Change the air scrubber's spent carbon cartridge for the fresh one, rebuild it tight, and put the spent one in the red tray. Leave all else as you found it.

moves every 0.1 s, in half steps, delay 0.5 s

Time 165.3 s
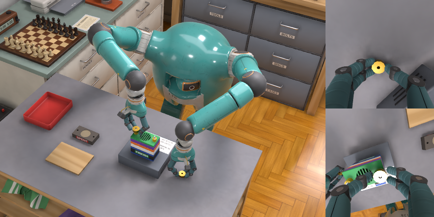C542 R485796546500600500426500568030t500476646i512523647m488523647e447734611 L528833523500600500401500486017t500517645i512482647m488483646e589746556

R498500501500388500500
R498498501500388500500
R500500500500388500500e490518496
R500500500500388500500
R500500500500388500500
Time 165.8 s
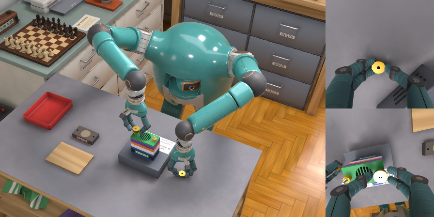C542 R485796546500600500408500540031t500476646i512523647m488524647e446736610 L528833523500600500401500486017t500517645i512482647m488483646e589746556

R500500500500388500500e493516494
R500502500498388501500
R500500500499386503500
R500500500501386502500e494516496
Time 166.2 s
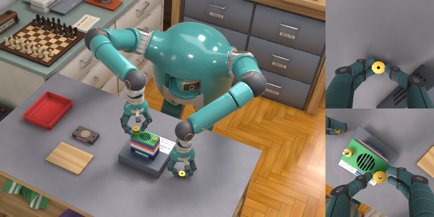C542 R485796546500600500405500469031t500476646i512523647m488524647e444739609 L528833523500600500401500486017t500517645i512482647m488483646e589746556

R500500500500388500500
R500500500500388500500
R500500500501388502500e498514494
R500502500501388502500
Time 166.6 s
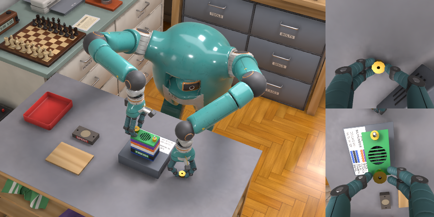C542 R485796546500600499459500409031t500476646i512523647m488524647e442743608 L528833523500600500401500486017t500517645i512482647m488483646e589746556

R500500500500386500500
R500500500500386500500e498512494
R500500500501388502500
R500500500501388502500
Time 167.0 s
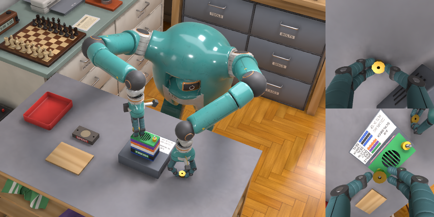C542 R484796546500600500549500413031t500476646i512523647m488524647e440747606 L528833523500600500401500486017t500517645i512482647m488483646e589746556

R500502500500388500500e497512497
R500500500500388500500
R500500500501386502500
R500500500501386502500e500510496
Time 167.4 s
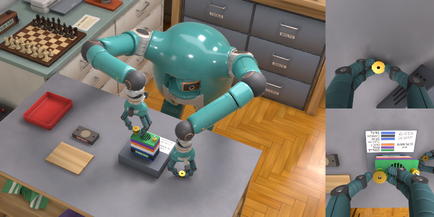C542 R485796546500600500598500478031t500476646i512523647m488524647e440750605 L528833523500600500401500486017t500517645i512482647m488483646e589746556

R500500500500386500500
R500500500500388500500
R500502500500388500500t500506499i500496500m500496500e500510496
R500500500500386500500i500490500m500489500
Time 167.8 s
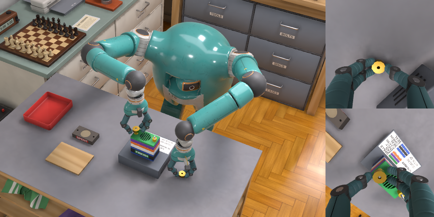C542 R485796546500600500582500558031t500476646i512523647m488524647e440754604 L528833523500600500401500486017t500517645i512482647m488483646e589746556

R500500500500394500500t500506500i500495500m500493500
R501500502500434500500t500501500i500495500m500495500
R501500502501476502500t500504499i500497499m500497499
Rt500513495i500491497m500491497
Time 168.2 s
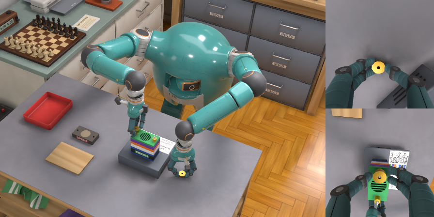C542 R485796546500600500522500597031t500476646i512523647m488523647e439755603 L528833523500600500401500486017t500517645i512482647m488483646e589746556

R500500500500500500500t500521491i500486494m500486494
R500500500m500485494
R501500502500508500500t500521490i500486494m500484493
R501498502500546500500t500515494i500491497m500489496e498492505
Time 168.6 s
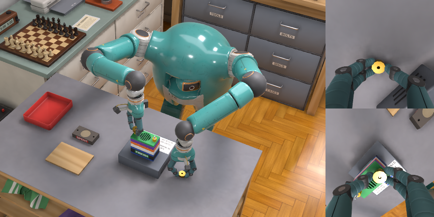C542 R484796546500600500463500593021t500479646i512517647m488517647e439758603 L528833523500600500401500486017t500517645i512482647m488483646e589746556

R501498502500588500500
R501498502500610500500t500518493i500489496m500487496e502486504
R501500502500612500500t500520491i500487494m500485494
R501500502500612500500t500521491i500486495e500484506
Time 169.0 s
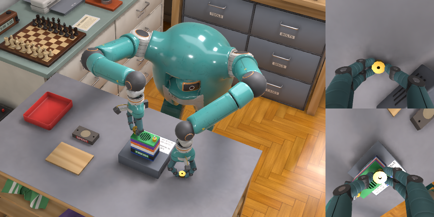C542 R485796546500600500464500593017t500481645i512515646m488516646e439758602 L528833523500600500401500486017t500517645i512482647m488483646e589746556

R501498502500614500500
R501498502500614500500i500487495
R501498502499612498500e500488504
R503498501497600499500
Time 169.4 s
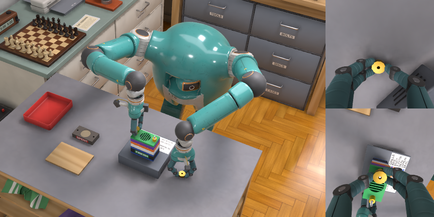C542 R484796546500600500525500597017t500481645i512515646m488516646e439756603 L528833523500600500401500486017t500517645i512482647m488483646e589746556

R503498501500588500500t500518492i500489496m500487495
R502498499500582500500t500516494i500491497m500489496e503490503
R502498499500582500500t500518492i500489496m500487495
R502498499500580500500t500520491i500488495m500486494
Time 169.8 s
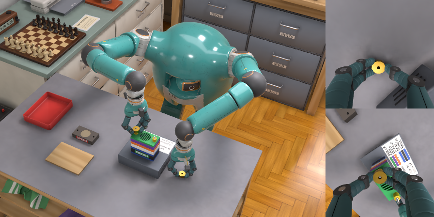C542 R484796546500600500589500546017t500481645i512514646m488515646e440753604 L528833523500600500401500486017t500517645i512482647m488483646e589746556

R502498499500580500500t500521491i500487495m500485494e502488506
R502498499499582498500
R502498499497580499500
R502498499500580500500e503484507
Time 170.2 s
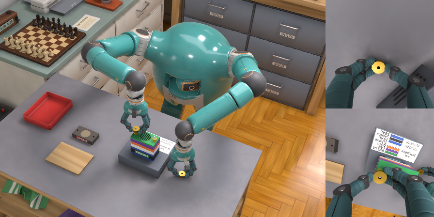C542 R484796546500600500597500475017t500481645i512515646m488516646e440751605 L528833523500600500401500486017t500517645i512482647m488483646e589746556

R502498499500582500500
R502498499500580500500
R502498499500580500500
R502498499500582500500e503486507
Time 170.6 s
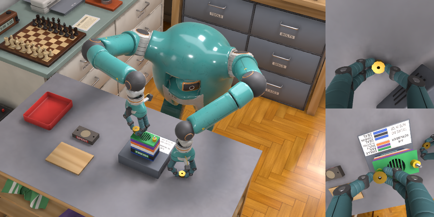C542 R484796546500600500567500425017t500481645i512514646m488515646e440749606 L528833523500600500401500486017t500517645i512482647m488483646e589746556

R502498499498582501500
R500498500500580500500
R500498500499580498500e504486505
R500498500500580500500
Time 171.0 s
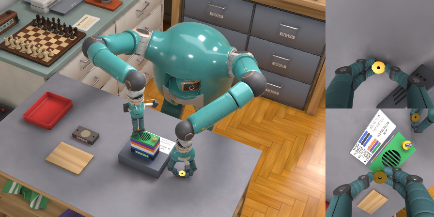C542 R484796546500600500521500402017t500481645i512514646m488515646e441747606 L528833523500600500401500486017t500517645i512482647m488483646e589746556

R502498499500582500500
R500498500500582500500
R500498500500580500500e507484506
R500498500500580500500
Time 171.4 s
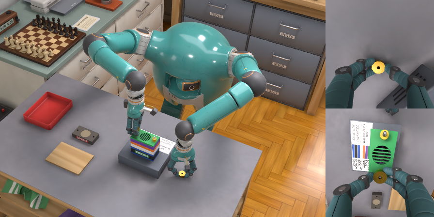C542 R485797546500600500455500411016t500482645i512515646m488516646e442743608 L528833523500600500401500486017t500517645i512482647m488483646e589746556

R500498500500578500500
R500498500500560500500
R500498500500540500500
R500498500498528501500e504488505
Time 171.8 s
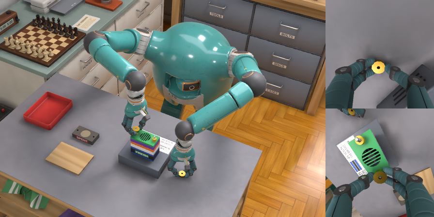C542 R485797546500600500413500451016t500482645i512515646m488516646e443741608 L528833523500600500401500486017t500517645i512482647m488483646e589746556

R500498500498526501500
R500498500500528500500
R500498500501528497500
R500498500499528498500
